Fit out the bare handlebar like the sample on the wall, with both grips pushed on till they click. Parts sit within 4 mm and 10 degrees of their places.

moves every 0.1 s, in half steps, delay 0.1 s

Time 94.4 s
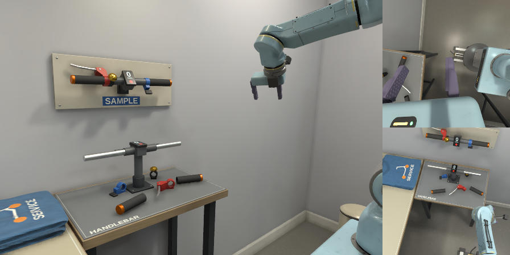C509 R575509467534583544584494447072e622456395

hold
B502500504
B509500515
B518500530
B526499545
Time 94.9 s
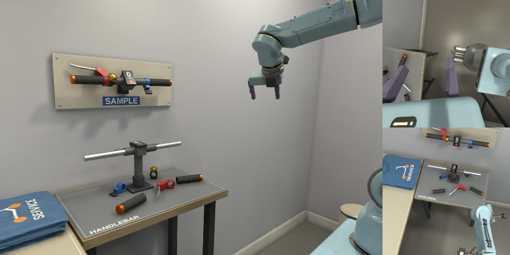C509 R571509467533583545586494449072e621456395

B532498556
B537497564
B540495570
B540493571
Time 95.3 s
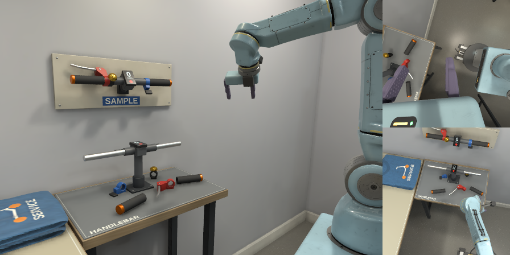C509 R548509466524583550594494465072e610456404

B538491571
B534489566
B529489557
B522491545
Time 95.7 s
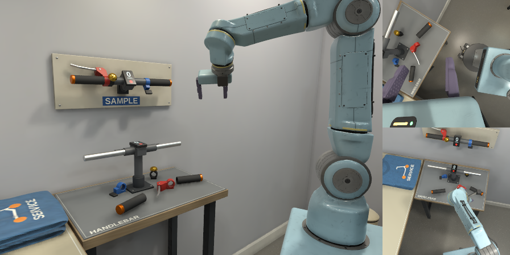C509 R524509461513583554599494485072e597456413

B515493532
B508496519
hold
hold
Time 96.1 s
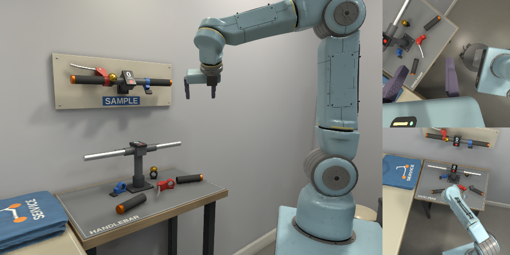C509 R515509458509583555600494494072e591456418

hold
hold
hold
R481516521500492502479
R461534543499482504500
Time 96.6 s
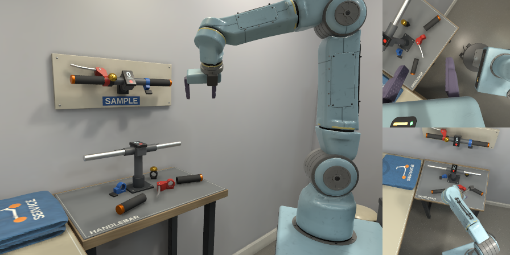C509 R516509458509583555600494494072e592456417

R447550561499474504500
R446556563501470504500
R448564565501466506500
R452570566501464506500
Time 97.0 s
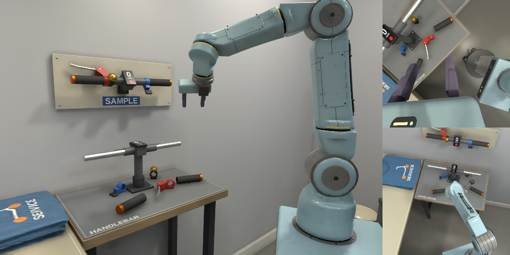C509 R506519470497583555599496511051e584456420

R462570566501464504500
R466574565503464505500
R472576566503464507500
R479578563502462509500
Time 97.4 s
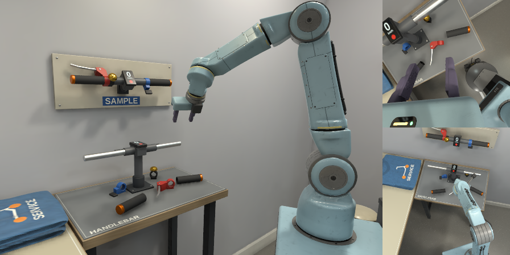C509 R497535484480582553593499537051e575458426

R486576560504462509500
R490574559506464509500
R491570555506464509500
R493566554504464511500
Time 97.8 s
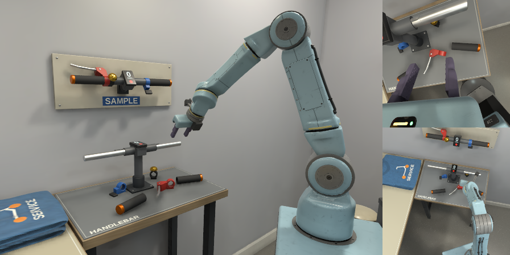C509 R493551498461579547580503561051e566462435

R496562550503466513500
R496556548505466513500
R493552544505466513500
R494546542505468515500
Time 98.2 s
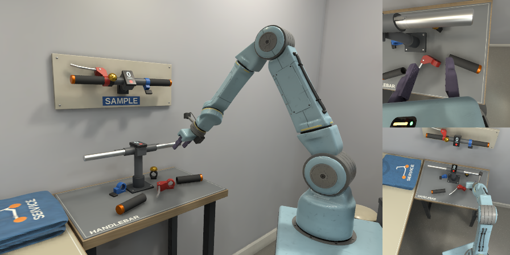C509 R492565509443574537560506579051e562468451

R490542539505466517500
R487538534505466517500
R487534534505468517500
R484528529504470519500
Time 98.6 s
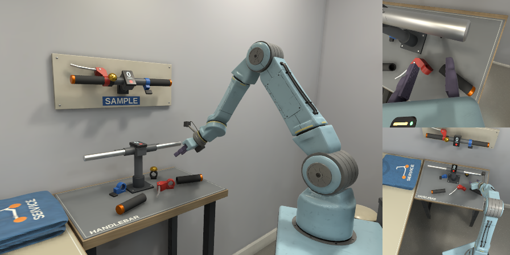C509 R490575517427565523538509592051e560477467

R480524527504470519500
R476522526504468519500
R473518521504470521500
R469516520504470521500
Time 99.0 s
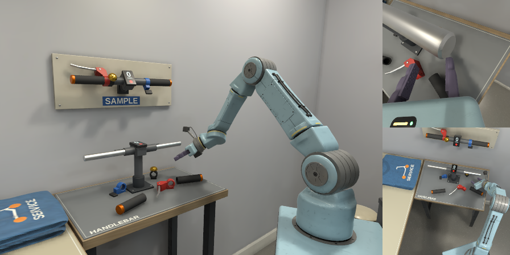C509 R485580523415553506514510599051e560488482

R464512517504470521500
R458510516504472521500
R451508512504472521500
R443506509504472521500
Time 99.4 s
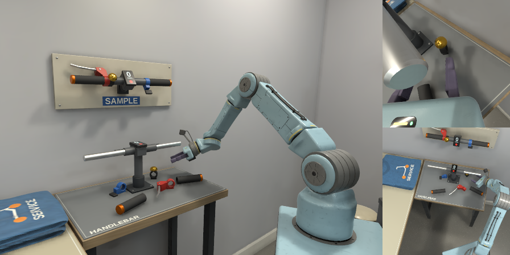C509 R478583527409539488490507599051e559501493

R436506501505476517500
R436506495503482513500
R458504496502490509500
hold
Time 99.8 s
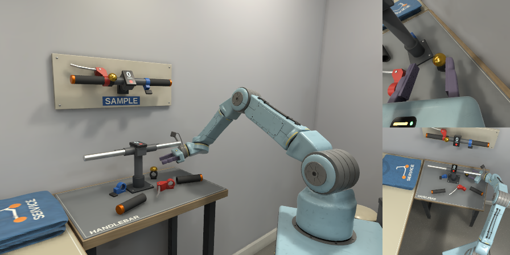C509 R464585528408527472471502596051e553515499

R502498500500500500500
hold
hold
R489516496
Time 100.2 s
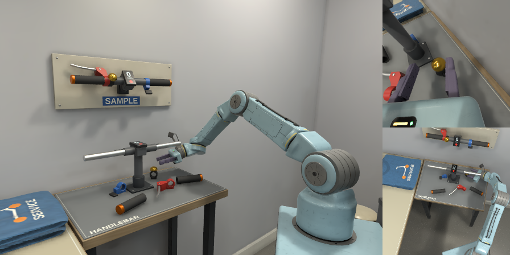C509 R463585527408526470470501595051e552517499

R480532490
R478536489
R483528492
R486520489
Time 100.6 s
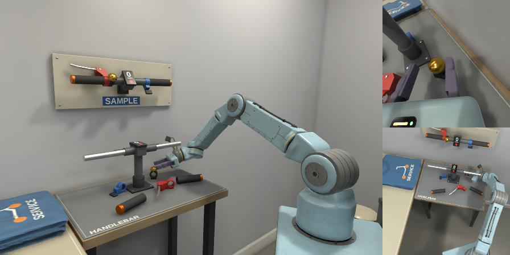C509 R459590526408526471470501595051e549521500

R490516488
hold
R500502498
hold
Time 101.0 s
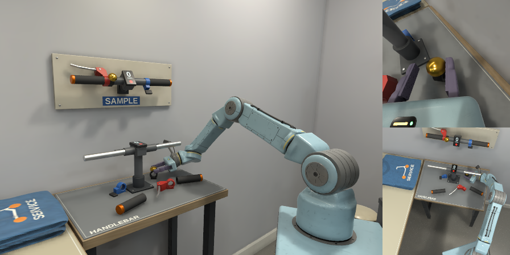C509 R457593524408526471470501595051e547523499

hold
R500500500500500500460
R500500500500500500460
R500500500500500500460
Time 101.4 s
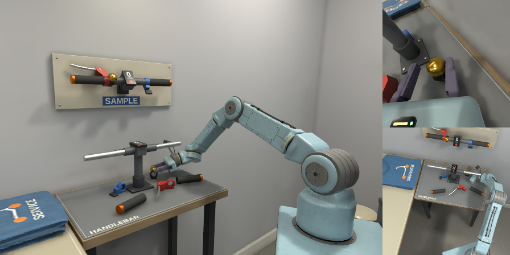C509 R457593524408526471470501595044e548523499

R500500500500500500462
hold
hold
R504498501
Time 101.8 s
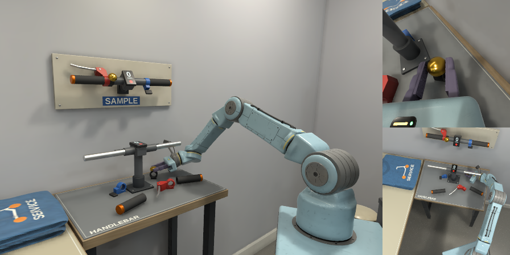C509 R457593524408526471470501595032e548523499

R524482505492504498500
R547466508482506496500
R567460501473510494500
R574464489467512491500
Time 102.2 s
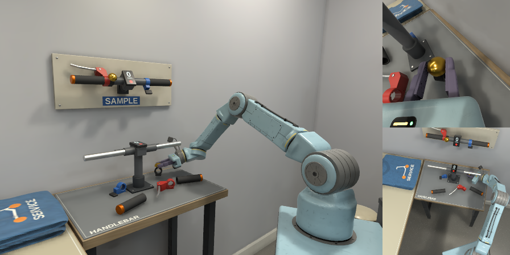C509 R464589525408526472473510596031e552519500

R569464473468514487500
R557464459469514483500
R541460437474516478500e530416455
R522458423480518476500
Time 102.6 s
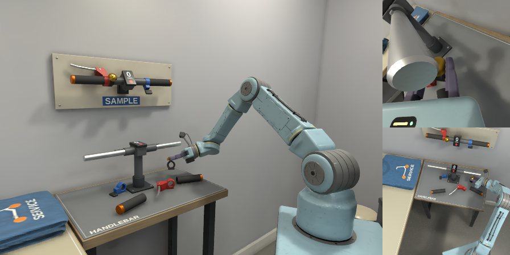C509 R478581518407529476487535593031e562504497

R498456412489518475500
R474460407498516479500
R457466412506516483500
R445470417509514484500
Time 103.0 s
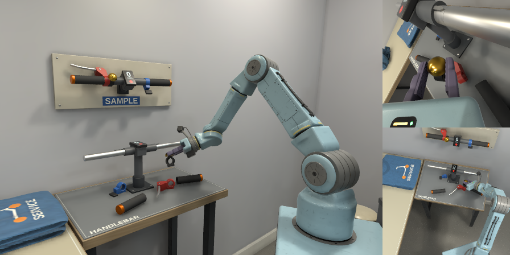C509 R476572498411543486506541591031e562485480

R435472419511514486500
R430474424515514489500
R427476430516514491500
R425478436518512493500
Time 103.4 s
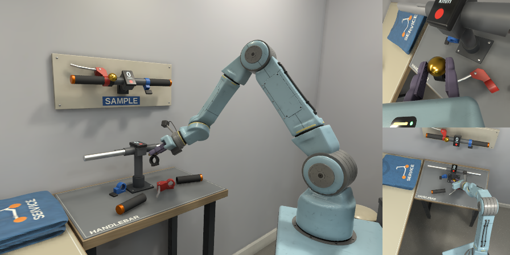C509 R462566481415553500519531593031e554476461

R428482444517512497500e452496425
R434484454515512499500
R435486458515512499500
R433486458516512501500
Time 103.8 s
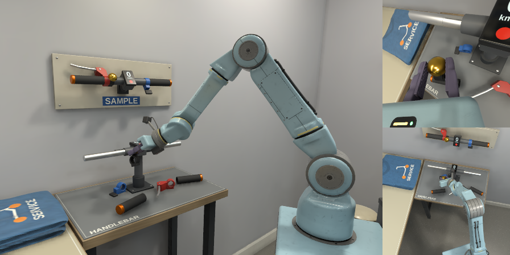C509 R446562470417554514529520594031e543475445

R430488461516512501500
R430490465516512503500
R427490467517514506500
R423490468519514508500
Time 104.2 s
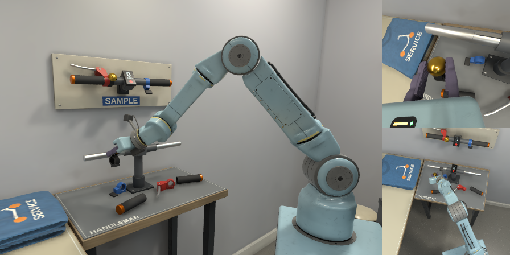C509 R431560461418551527537509592031e532479425

R414490470518516510500
R409490475520520512500
R413494484519520516500
R427496499516520520500
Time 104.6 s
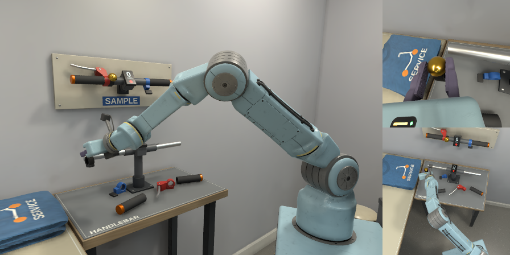C509 R413558455420540544548500587031e518494401

R441498519512518519500
R471502533509512514500
R503502547506508509500
R512500539
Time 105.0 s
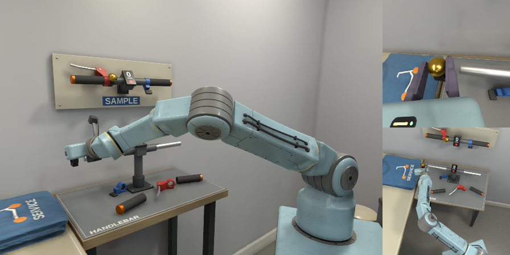C509 R404557459422527556558500581031e508516387

R503502513502502502500
hold
hold
hold
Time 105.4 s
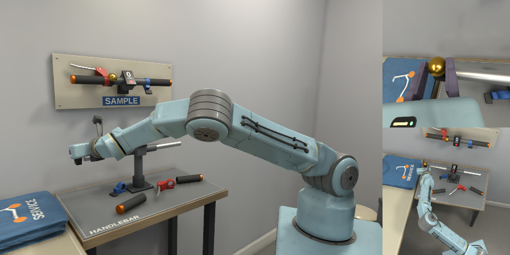C509 R405557462422525557559500581031e508517388

hold
R501502504498498500500
R503506507496498499500
R505506507496498499500
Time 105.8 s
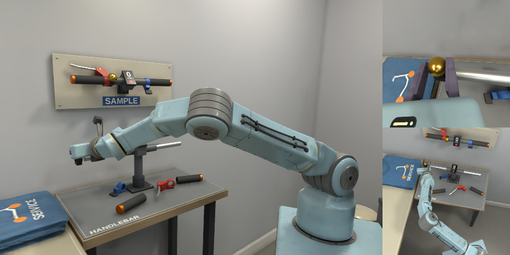C509 R405558463422526557559501581031e508516389

R507504506
R509500508
R509500508
R509500508
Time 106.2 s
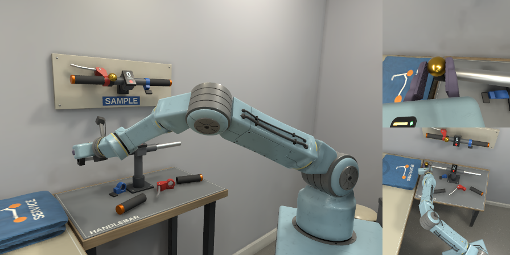C509 R406559464421527556558502581031e508514392

R509500508
R505500505
hold
hold
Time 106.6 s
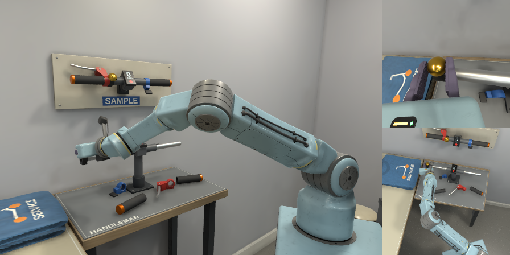C509 R408559465421527556558502581031e509512393

R518500514
R533500527
R545500538498500502500
R549502541
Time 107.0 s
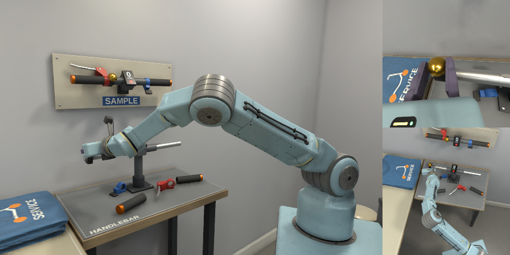C509 R413559469421527556558502581031e510509395

R552500543500500500500
R551500541
R542500535
R531500527
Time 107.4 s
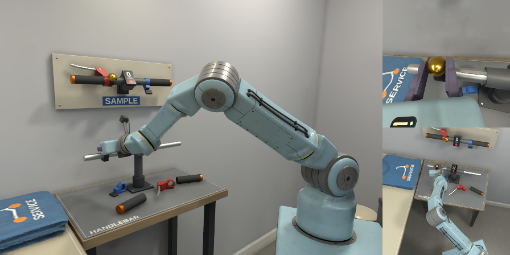C509 R424559478421527555558502581031e513501402

R526500522
R526500522
R526500524
R526500524
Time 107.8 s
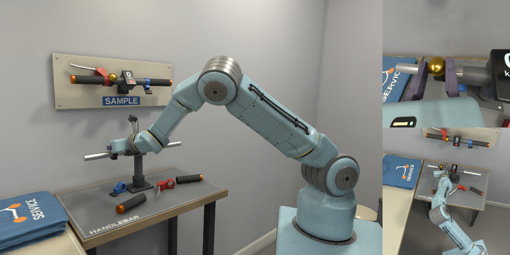C509 R430559483421527555558503581031e515497406

R526500522
R524500521
R514500513
hold
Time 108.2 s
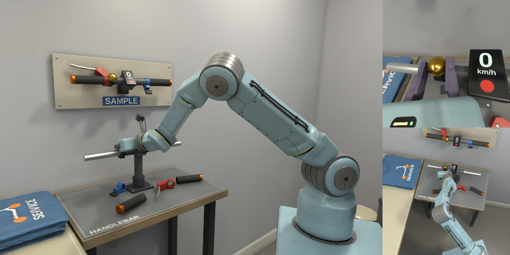C509 R435559487421527555558503581031e517494410

hold
R500500500500500500515
hold
hold
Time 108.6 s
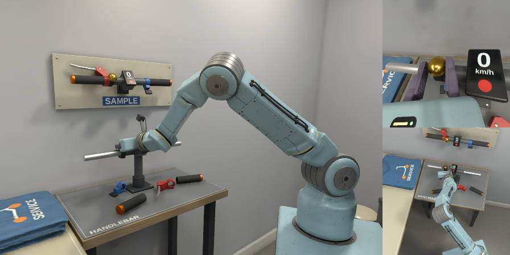C509 R435559488421527555558503581034e517494410

R500500500
hold
hold
R506494499
R515484495
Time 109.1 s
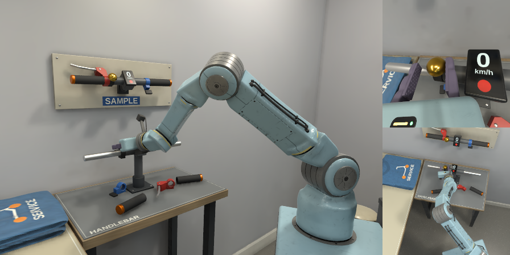C509 R435559488421527555558503581046e517494410

R529470486496500501500
R546460477487500502500
R556466477478502500500
R557486483469504500500
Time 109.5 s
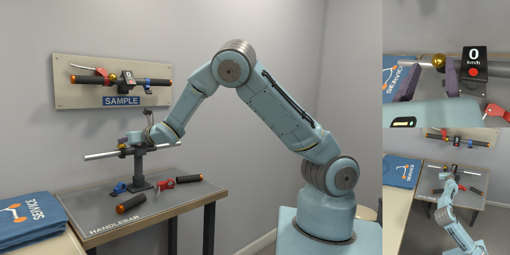C509 R443552484421530554558508581046e524486409

R551508488465504501500
R548520494465504501500e547462548
R546528495465504499500
R544532497464504499500
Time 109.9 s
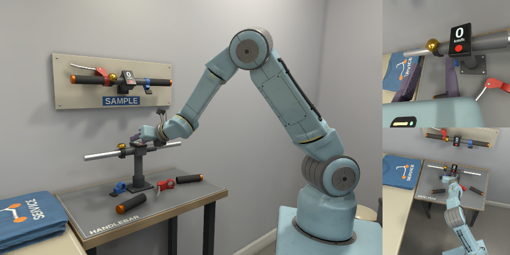C509 R455554482422542547560529574046e536475417

R541538498464504497500
R539540500466504497500
R535544501466504495500
R535546501464504495500
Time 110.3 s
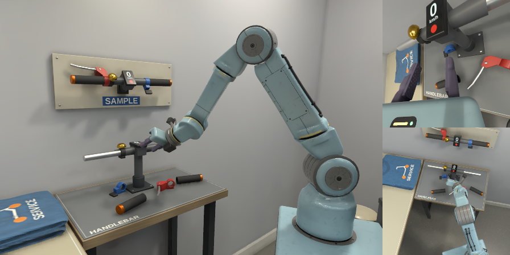C509 R464562481425555536563546562046e543472428

R534546503464506495500
R532544502464506495500
R533546501464504495500
R532548502464506495500
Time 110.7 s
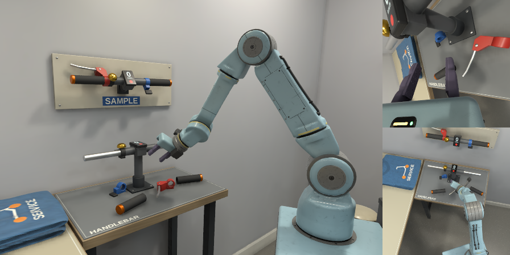C509 R471572481428566523568558545046e547472441

R530548504466506495500
R526548503466506495500
R524548503464506495500e525528587
R520548502464506495500e528536592
